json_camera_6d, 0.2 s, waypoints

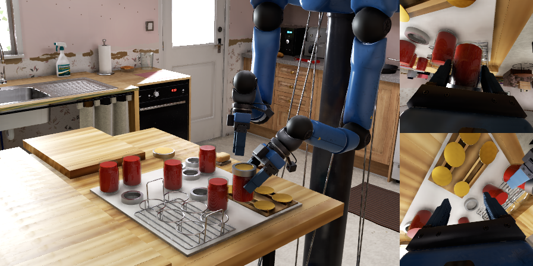R 125 57 1534, -9 99 5, 0 5 -100, 77. L 129 143 1368, -71 70 1, 27 29 -92, 68. Base. Camera 669, 1 -95 -30
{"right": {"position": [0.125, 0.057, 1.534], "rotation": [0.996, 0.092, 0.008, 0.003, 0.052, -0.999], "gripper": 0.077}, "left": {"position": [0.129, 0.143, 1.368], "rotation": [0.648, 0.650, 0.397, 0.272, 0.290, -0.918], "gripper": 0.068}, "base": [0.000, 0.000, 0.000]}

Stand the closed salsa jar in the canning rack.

{"right": {"position": [0.124, 0.052, 1.567], "rotation": [0.996, 0.092, -0.004, -0.010, 0.059, -0.998], "gripper": 0.077}, "left": {"position": [0.115, 0.095, 1.347], "rotation": [0.660, 0.666, 0.348, 0.196, 0.294, -0.935], "gripper": 0.051}, "base": [0.000, 0.000, 0.000]}
